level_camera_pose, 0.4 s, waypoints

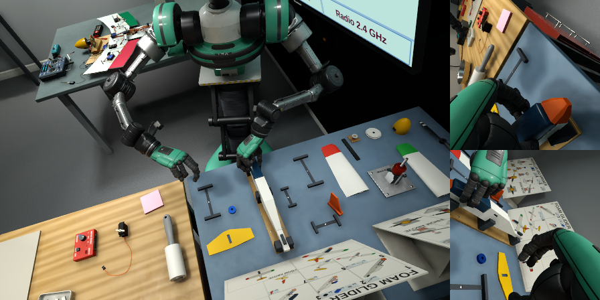R -222 699 425, 25 88 -41, 92 -35 -20, 44, tips 15 17 124, 24 77 125, 6 77 125, -10 40 66, -21 39 59. L -10 785 507, 18 93 -33, 96 -9 27, 26, tips 13 -23 124, 23 -64 124, 6 -64 123, -10 -43 56, -22 -42 51. Base. Camera 861, -11 79 60, 99 14 0
R444675356525588459592465480044t500500500i500500500m500500500r500500500l500500500 L498696377518593467596491527026t500500500i500500500m500500500r500500500l500500500 B500500500

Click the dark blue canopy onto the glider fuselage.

R444675356525588460592465480044l500500501 L498702377519593469596489526011t506461485i498516495m499515494r499500500
